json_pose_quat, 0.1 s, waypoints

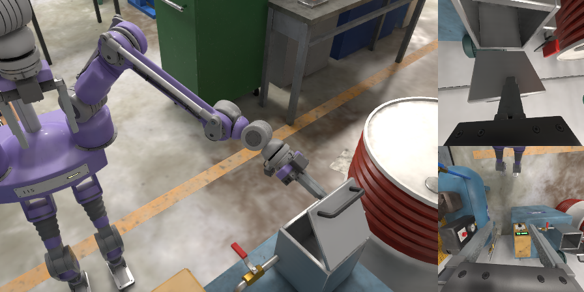R 407 59 1265, 0 0 -100, 0 100 0, 80. L 662 595 1009, 83 36 -43, -40 92 0, 0. Camera 1013 83 1717, -63 36 -68, 49 87 0
{"right": {"position": [0.407, 0.059, 1.265], "rotation": [0.001, 0.000, 1.000, 0.001], "gripper": 0.080}, "left": {"position": [0.662, 0.595, 1.009], "rotation": [0.524, -0.172, 0.827, 0.111], "gripper": 0.000}}

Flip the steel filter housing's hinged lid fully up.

{"right": {"position": [0.409, 0.060, 1.264], "rotation": [0.000, 0.000, 1.000, 0.000]}, "left": {"position": [0.708, 0.602, 1.027], "rotation": [0.527, -0.172, 0.825, 0.111]}}
